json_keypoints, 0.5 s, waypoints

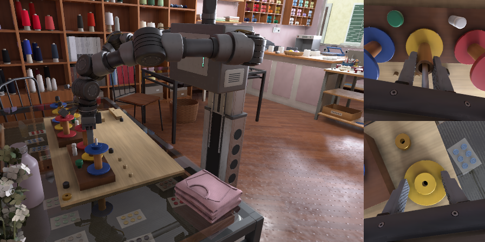R 525 -601 41, 45 -14 -88, -29 -96 0, 56. L 598 -21 113, 0 0 -100, -31 -95 0, 26. Base. Camera 855 878 548, -57 -74 -36, -80 60 4
{"right": {"points": [471.3, -584.6, 147.4, 535.8, -564.7, 41.1, 513.9, -637.5, 41.4]}, "left": {"points": [598.2, -20.8, 233.4, 591.0, -43.3, 113.5, 605.3, 0.7, 113.3]}, "base": [0.0, 0.0, 0.000]}

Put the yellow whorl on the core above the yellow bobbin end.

{"right": {"points": [471.6, -584.9, 148.2, 527.8, -591.3, 41.9, 521.8, -611.1, 41.9]}, "left": {"points": [598.6, -21.1, 233.4, 589.1, -50.3, 113.5, 607.9, 7.7, 113.4]}}
